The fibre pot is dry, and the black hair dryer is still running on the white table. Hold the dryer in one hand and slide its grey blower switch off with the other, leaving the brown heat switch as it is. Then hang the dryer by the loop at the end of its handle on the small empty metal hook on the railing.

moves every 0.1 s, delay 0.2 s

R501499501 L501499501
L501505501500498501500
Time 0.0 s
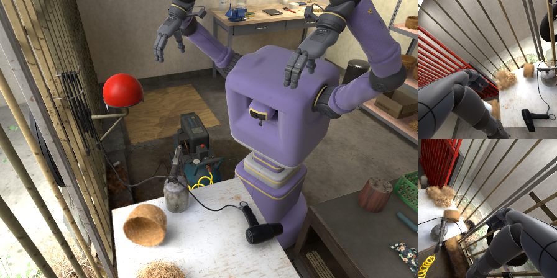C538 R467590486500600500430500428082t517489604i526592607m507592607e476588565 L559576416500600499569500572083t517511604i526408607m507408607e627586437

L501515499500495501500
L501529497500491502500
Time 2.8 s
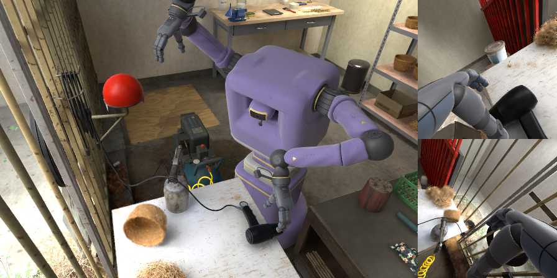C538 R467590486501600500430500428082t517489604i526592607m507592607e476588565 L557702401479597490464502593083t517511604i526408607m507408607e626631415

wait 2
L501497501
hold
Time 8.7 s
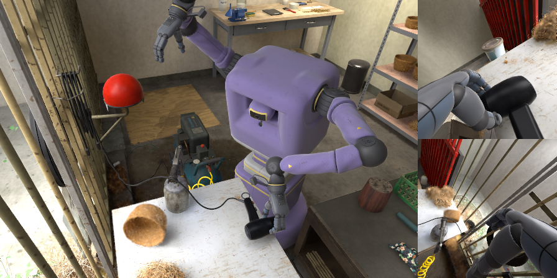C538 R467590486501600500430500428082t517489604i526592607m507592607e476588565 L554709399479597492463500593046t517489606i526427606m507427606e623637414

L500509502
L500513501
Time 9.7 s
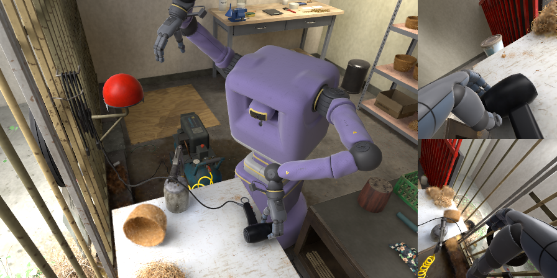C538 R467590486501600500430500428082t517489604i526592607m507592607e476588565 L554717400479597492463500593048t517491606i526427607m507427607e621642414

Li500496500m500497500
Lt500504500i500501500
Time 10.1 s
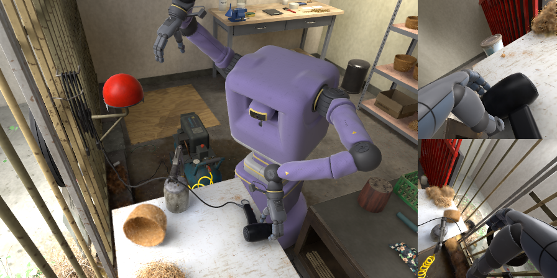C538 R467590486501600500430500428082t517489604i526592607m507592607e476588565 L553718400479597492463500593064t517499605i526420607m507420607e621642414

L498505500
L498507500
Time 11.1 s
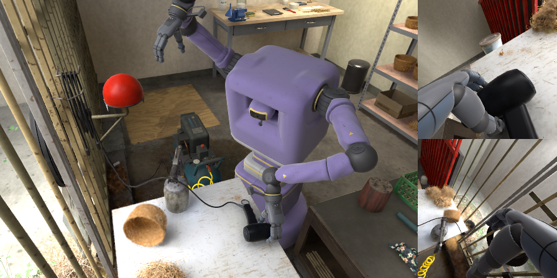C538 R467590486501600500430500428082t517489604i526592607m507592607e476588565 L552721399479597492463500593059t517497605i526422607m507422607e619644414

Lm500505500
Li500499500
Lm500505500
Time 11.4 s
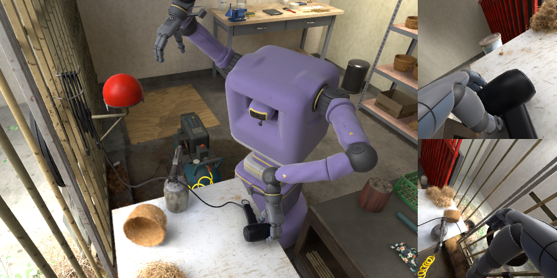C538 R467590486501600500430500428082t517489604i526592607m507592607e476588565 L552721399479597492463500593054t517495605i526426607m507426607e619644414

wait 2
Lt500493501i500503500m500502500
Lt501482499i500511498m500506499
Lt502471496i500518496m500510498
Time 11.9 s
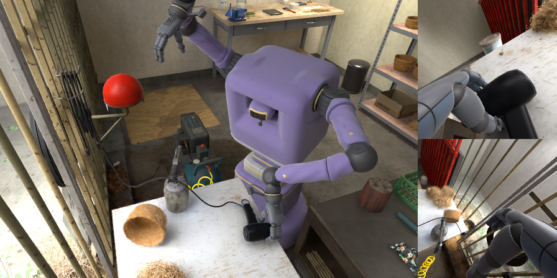C538 R467590486501600500430500428082t517489604i526592607m507592607e476588565 L552721399479597492463500593054t517496605i526427607m507427607e619644414

Lt502469495i500521495m500511498
Lt502470494i500522495m500512498
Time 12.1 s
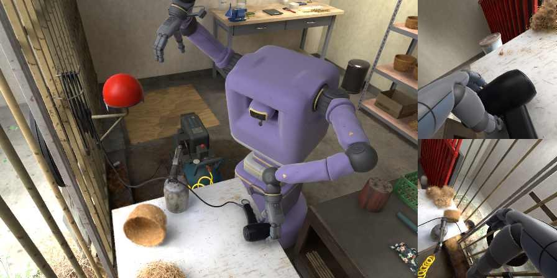C538 R467590486501600500430500428082t517489604i526592607m507592607e476588565 L552721399479597492463500593052t517494606i526427607m507427607e619644414

hold
hold
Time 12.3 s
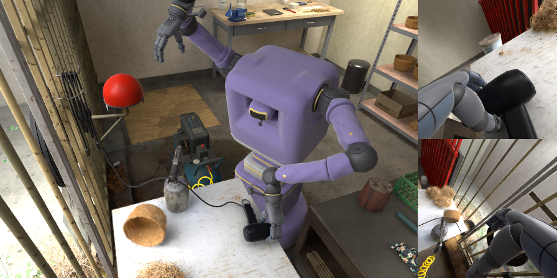C538 R467590486501600500430500428082t517489604i526592607m507592607e476588565 L552721399479597492463500593050t516493606i526428606m507428606e619644414

Lt503470495
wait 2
L501497501
hold
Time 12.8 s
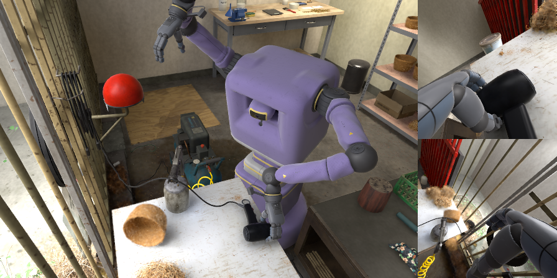C538 R467590486501600500430500428082t517489604i526592607m507592607e476588565 L552721399479597492463500593049t516493606i526428606m507428606e619644414

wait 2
L502486501501499500500
L504474501503498501500
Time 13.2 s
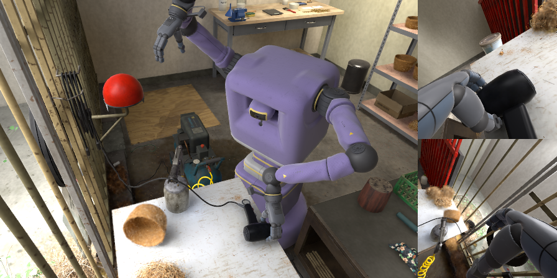C538 R467590486501600500430500428082t517489604i526592607m507592607e476588565 L552721399479597492463500593049t516493606i526428606m507428606e619644414

L506460501507496501500
L509450502510495501500t505470494m500512498e520476501
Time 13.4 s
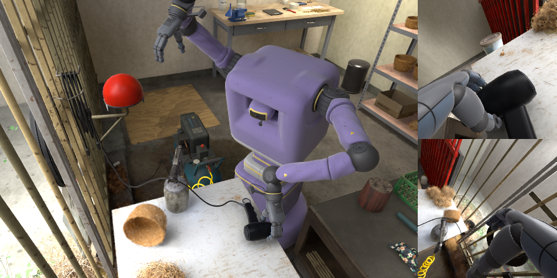C538 R467590485501600500430500428082t517489604i526592607m507592607e476588565 L553718399479597493462498593049t515493606i526428606m507428606e619643414

L511443502513494502500e521474503
L513443502515492502500e522477504
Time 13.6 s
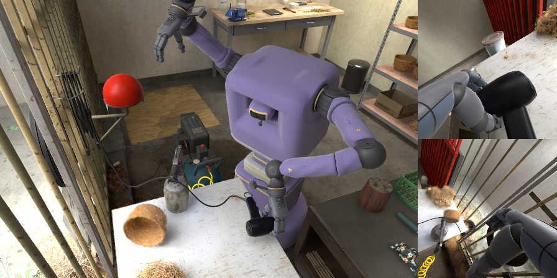C538 R467590486501600500430500428082t517489604i526592607m507592607e476588565 L554710399478598498459492591049t515493606i526428606m507428606e623639414

L514445502516491503500
R501499501 L514449502517491503500
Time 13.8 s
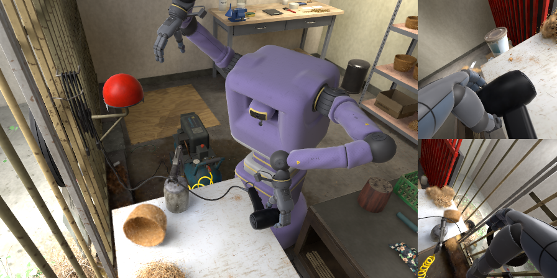C538 R467590486501600500430500428082t517489604i526592607m507592607e476588565 L557698400477597507455483588049t516493606i526428606m507428606e629634415

R507499496498498503500 L511451503517491502500
R515499491495496506500 L508451505517491502500
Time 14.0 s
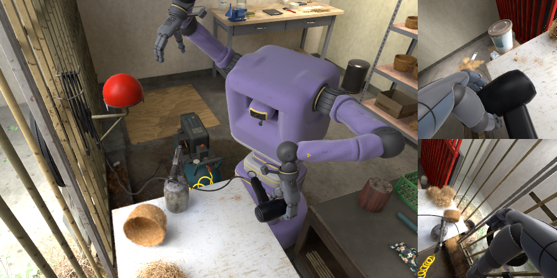C538 R467590486501600500430500428082t517489604i526592607m507592607e476588565 L560687401474595517450472582049t516493606i526428606m507428606e634630416

R523499484493494509500 L501453509517492502500
R530500479491493511500 L495456512518492503500e491486502
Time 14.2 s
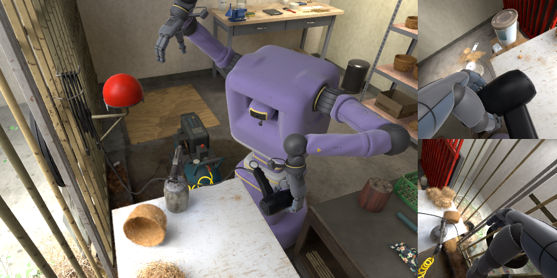C538 R469590484498600498432497427082t517489604i526592607m507592607e476588565 L562676402471592527445461574049t517493606i526428606m507428606e637627417

R534501475490491513500 L486459515518491503500e482484501
R535500474489491513500 L478462518517491502500
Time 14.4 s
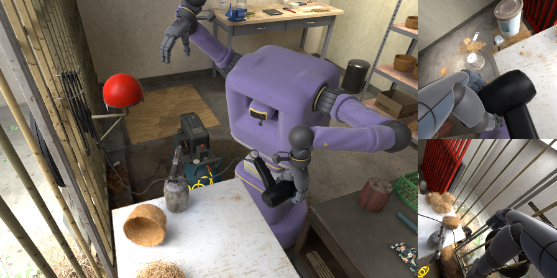C538 R474590480491599492436488424082t517489604i526592607m507592607e476588565 L562667404468587537442451565049t517493606i526428606m507428606e637625417

R535500474489491513500 L469465522516492502500
R534501475489491513500e509496488 L463469524516492503500
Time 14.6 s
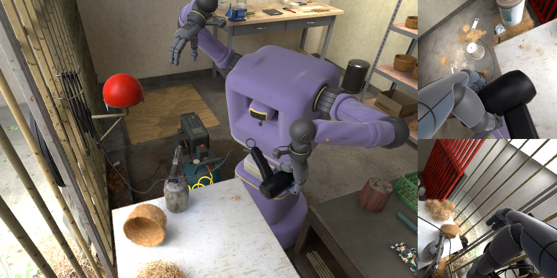C538 R481590473481597484443476422082t517489604i526592607m507592607e477587563 L558658407463581546439442553049t517493606i526428606m507428606e634621417

R535501474489490514500 L459471525516492503500
R534500475490491513500 L459473525515492503500
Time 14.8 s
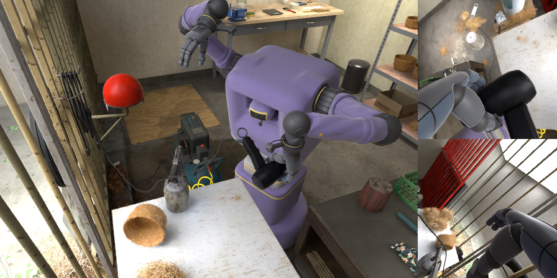C538 R488590467474593474451464421082t517489604i526592607m507592607e479587561 L551651412459574553437435542049t517492606i526427606m507427606e628619417

R534501474490491513500 L459474526514492503500
R534501474489491513500e512499481 L459474526515492503500e461493510
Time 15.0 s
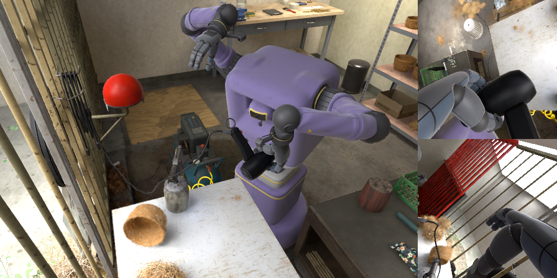C538 R495591461466587465461453421082t517489604i526592607m507592607e481585559 L541645418455567559435430530049t518492606i526427606m507427606e619617418

R533502474489491513500e513499481 L460474525514493503500e462493512
R530503474489491514500 L463475523513493503500e465496512
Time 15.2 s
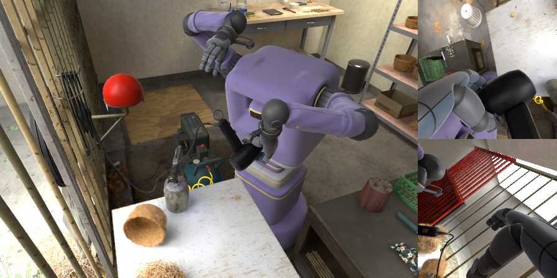C538 R503591454460581456471444422082t517489604i526592607m507592607e484585554 L532640423450559563435426518049t518492606i526427606m507427606e611615419

R519510471490491513500 L471481519510494502500
R507516470490491512500 L480487513507496501500t501471495m500513498
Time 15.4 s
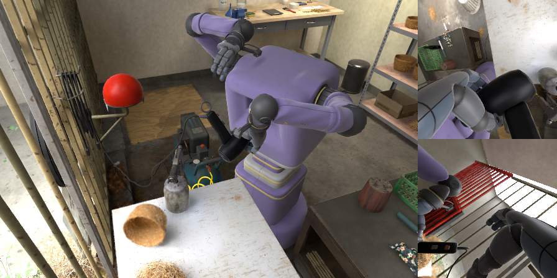C538 R509591448456573447482435426082t517489604i526592607m507592607e487584551 L523635428446552566436424507049t518492606i526427606m507427606e603613422

R497516475493494509500 L490492507
R493512484495496506500 L498496503501499501500
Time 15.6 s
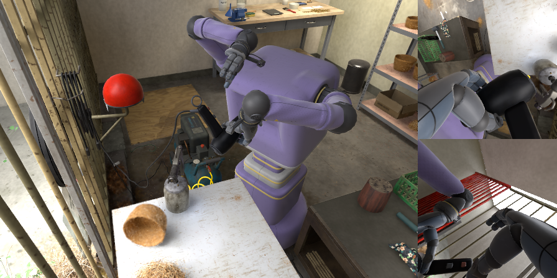C538 R512594441453564439494429430082t517489604i526592607m507592607e489585546 L517631432443547568436423499049t518492606i526427606m507427606e597613424

R496505493
R499501499
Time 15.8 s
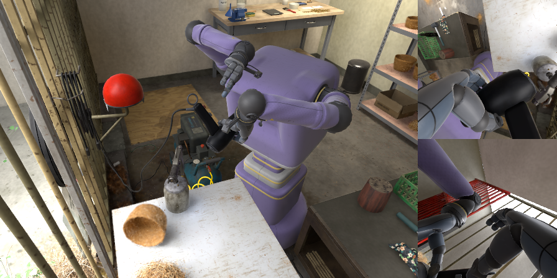C538 R511597436452558435501426433082t517489604i526592607m507592607e487589542 L515630433442545568436423497049t518493606i526427606m507427606e594613425

hold
L501498501499500502500
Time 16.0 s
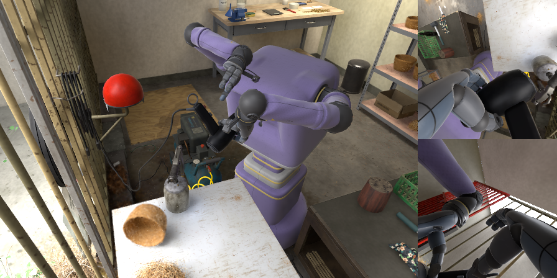C538 R511598434452557433503425434082t517489604i526592607m507592607e486591541 L516630433442545568436423496049t518493606i526427606m507428606e594613425

Lt500471494
hold
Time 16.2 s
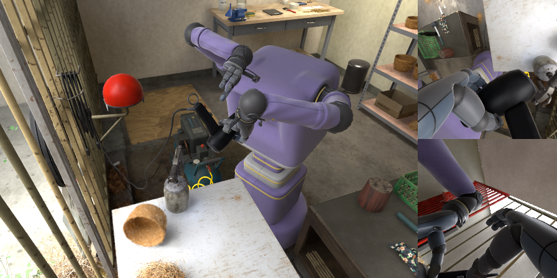C538 R511598434452557433503425434082t517489604i526592607m507592607e486591541 L516630433442545568436423496049t518493606i526427606m507428606e594613425

hold
hold
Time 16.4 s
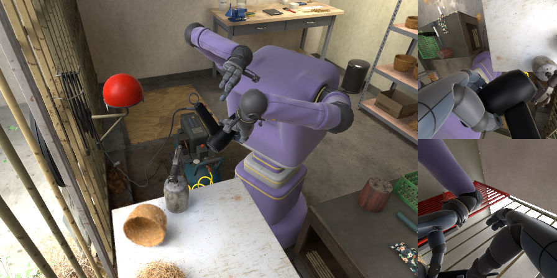C538 R510599434452557433503425434082t517489604i526592607m507592607e486591541 L516630433441545568437422497049t518492606i526427606m507427606e595613425

R500498503 L501498502
R500497503 L501499503
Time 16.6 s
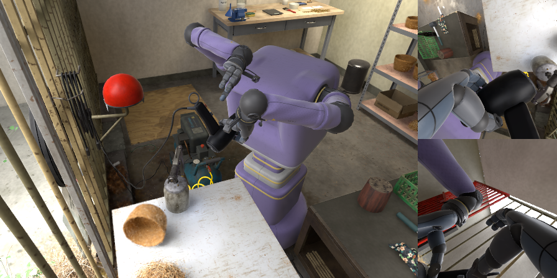C538 R510599434452557433503425434082t517489604i526592607m507592607e486591541 L516630433441545568437422497049t517492606i526427607m507427607e595613425

hold
hold
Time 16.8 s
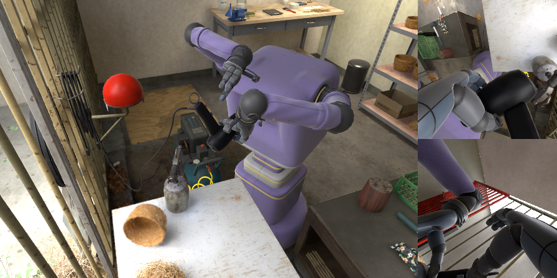C538 R510598435452557433503425434082t517489604i526592607m507592607e486591541 L516630433441545568437422497049t517492605i526427607m507427607e595613425

hold
hold
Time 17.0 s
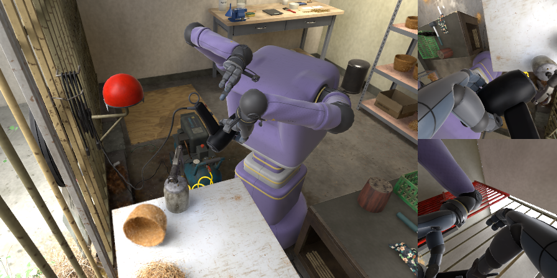C538 R510598435452557433503425434082t517489604i526592607m507592607e486591541 L516631433441545568437422497049t517492605i526427607m507427607e595613425

hold
R501498502
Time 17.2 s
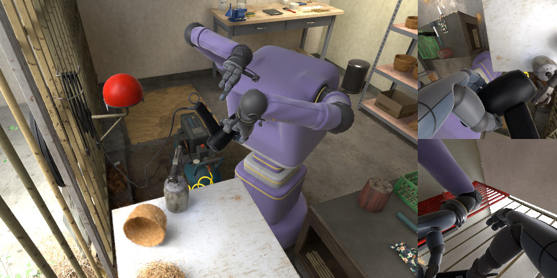C538 R510598435452557433503425434082t517489604i526592607m507592607e486591541 L516631433441545568437422497049t517492605i526427607m507427607e595613425

hold
Lt500471495
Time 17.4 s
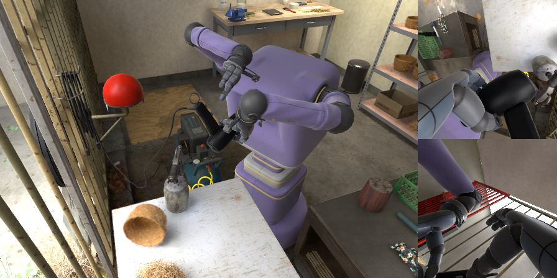C538 R510598435452557433503425434082t517489604i526592607m507592607e486591541 L516631433441545568437422497049t517492605i526427607m507427607e595613425

hold
hold
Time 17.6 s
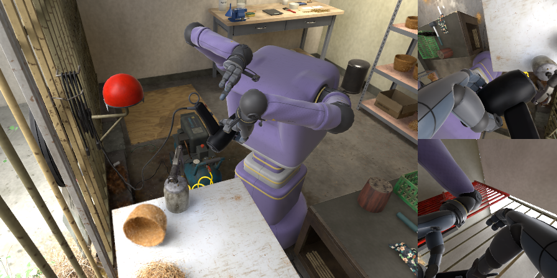C538 R510598435452557433503425434082t517489604i526592607m507592607e486591541 L516631433441545568437422497049t517492605i526427607m507427607e595613425

hold
hold
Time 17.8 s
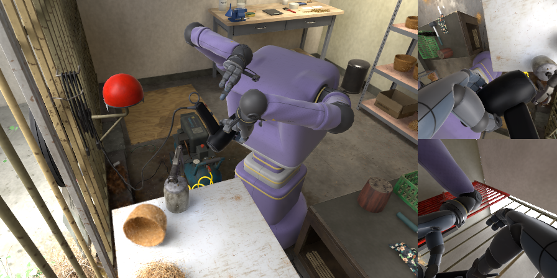C538 R510598435452557433503425434082t517489604i526592607m507592607e486591541 L516631433441545568437422497049t517492606i526427607m507427607e595613425

hold
hold
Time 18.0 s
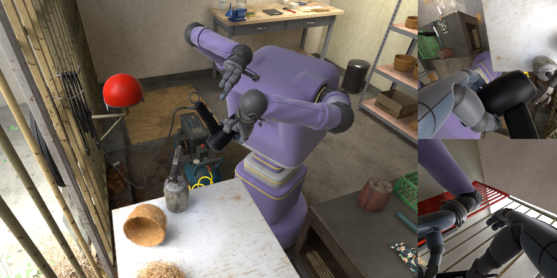C538 R510598435452557433503425434082t517489604i526592607m507592607e486591541 L516631433441545568437422497049t517492606i526427607m507427607e595613425

R494502497
R488505493e496506496
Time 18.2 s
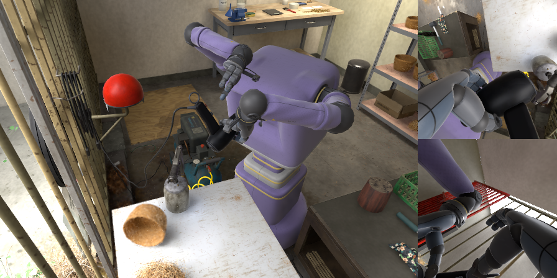C538 R510598435452557433503425434082t517489604i526592607m507592607e486591541 L516631433441545568437422497049t517492606i526427607m507427607e595613425

R484507490e495508496
R484506490e495510494
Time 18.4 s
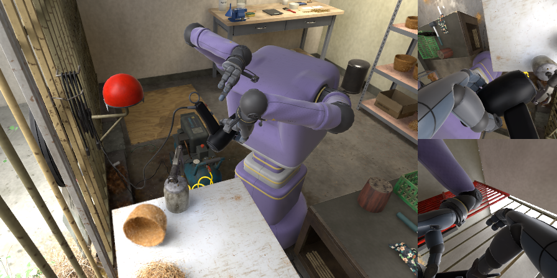C538 R509599434452557433503425434082t517489604i526592607m507592607e486591541 L516630433441545568437422497049t517492606i526427607m507427607e595613425

R486506491e495510494
R490504493
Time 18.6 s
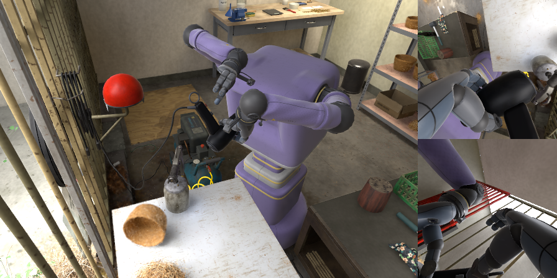C538 R505601431452557433503425434082t517489604i526592607m507592607e485592540 L516631433441545568437422497049t517492606i526427607m507427607e595613425

R495503496
R498504497
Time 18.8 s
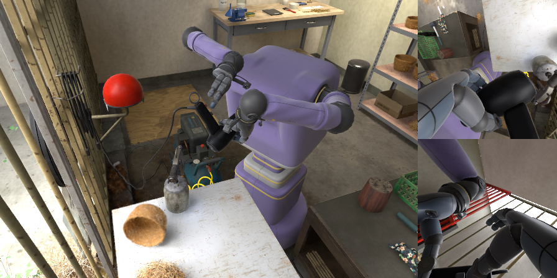C538 R502602429452557434503425434082t517489604i526592607m507592607e484594539 L516631433441545568437422497049t517492606i526427607m507427607e595613425

R501504498
R504504500
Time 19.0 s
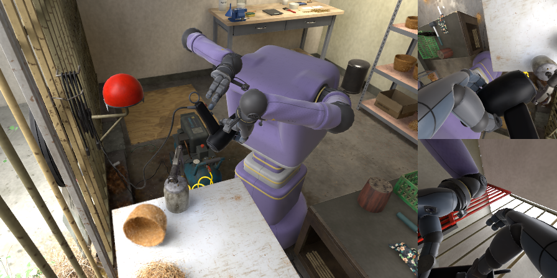C538 R501603428452557433503425434082t517489604i526592607m507592607e484595539 L516631433441545568437422497049t517492606i526427607m507427607e595613425

R505504501
R505505500
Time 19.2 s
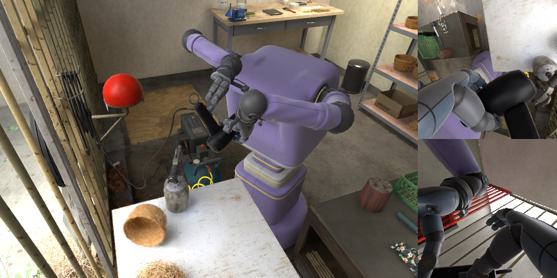C538 R501604427452557433503425434082t516489604i526592607m507592607e484596538 L516631433441545568437423496049t517492606i526427607m507427607e595613425

R504505500t502499500
R504505500
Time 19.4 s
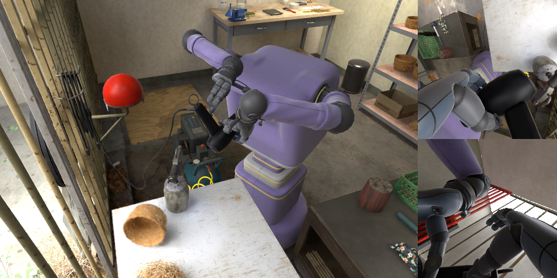C538 R502605427452557433503425434082t516489604i526592607m507592607e484596537 L516631433441545568437423496049t517492606i526427607m507427607e595613425

hold
hold
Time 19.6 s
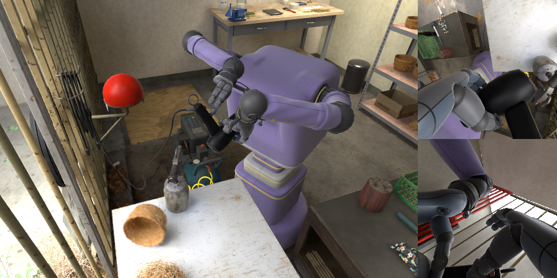C538 R503607427451557434503425434082t516489604i526592607m507592607e484597537 L516631433441545568437423496049t518492606i526427607m507427607e595613425

Lt498471494
hold
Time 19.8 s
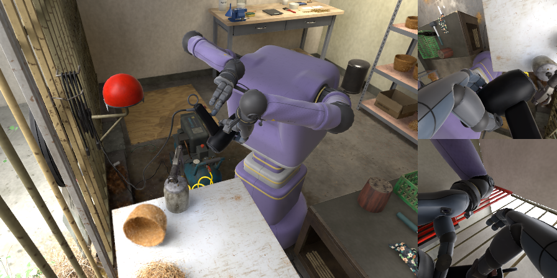C538 R504607426452557434503425434082t517488604i526592607m507592607e484597536 L516631433441545568437423496049t518492606i526427607m507427607e595613425

R501499502
R502496504498500502500
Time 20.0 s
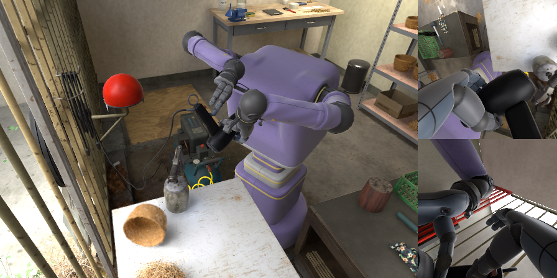C538 R504607427452557434503425434082t517488604i526592607m507592607e484597536 L516631433441545568437423496049t517492606i526427607m507427607e595613425

R502493506495500504500t501501500
R500489508492500506500
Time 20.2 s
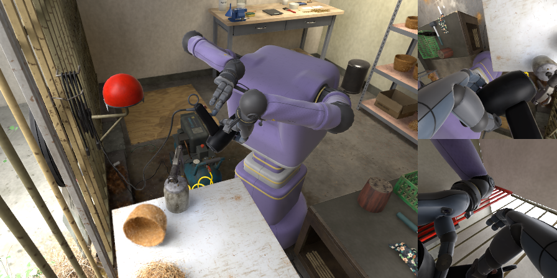C538 R504607427451557433503425434082t517488604i526592607m507592607e484597536 L516631433442545568437423496048t516491605i526427607m507428607e595613425

R498488508490499508500e495502504
R496491505491499507500t499501500 Lt503473495
